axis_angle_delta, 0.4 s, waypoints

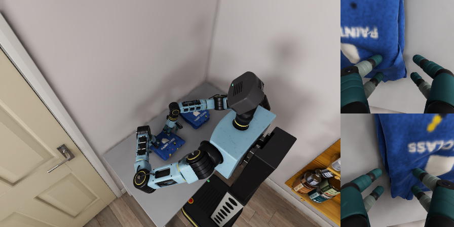R 471 25 40, 0 17 -99, 0 99 17, 52, tips 19 -34 131, 19 34 131, -19 34 131, -19 -34 131. L 471 200 40, 0 -17 -98, 1 98 -17, 53, tips 19 35 131, 19 -34 131, -19 -34 131, -19 34 131. Base. Camera -90 547 1146, 47 -44 -76, -69 -72 -2

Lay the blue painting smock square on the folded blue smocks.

right position: -0.1 -0.1 -1.2; rotation: 0.98 0.22 -0.02 0.7; gripper: 5.3; thumb: 0.0 0.0 0.0; index: 0.0 0.0 0.0; middle: 0.0 0.0 0.0; ring: 0.0 0.0 0.0
left position: -0.1 0.1 -1.1; rotation: -0.31 -0.95 0.06 0.2; gripper: 5.3; thumb: 0.0 0.0 0.0; index: 0.0 0.0 0.0; middle: 0.0 0.0 0.0; ring: 0.0 0.0 0.0
base: 0.0 0.0 0.0
